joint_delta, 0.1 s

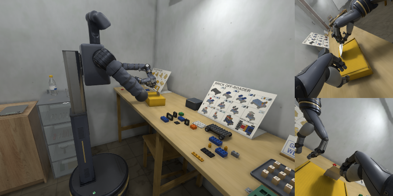R joints 43 9 -78 105 -36 -98 79, 545 22 166, 66 -13 -74, 73 -14 67, 0, tips 15 41 124, 20 52 125, 5 54 124, -13 51 121, -27 52 109. L joints 67 36 -67 69 107 -73 -67, 594 154 136, 0 -7 -100, 0 100 -7, 21, tips 15 -29 125, 21 -65 125, 4 -64 125, -12 -66 122, -28 -68 109. Torso joints 806. Base. Camera -91 -1088 477, 44 84 -32, 89 -46 3

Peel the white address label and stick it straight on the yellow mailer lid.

R477511484489480522525500t502510497i500496499m500498499r500500500l500500500 L500501500500501500499500t500500500i500500500m500500500r500500500l500500500 B500500500
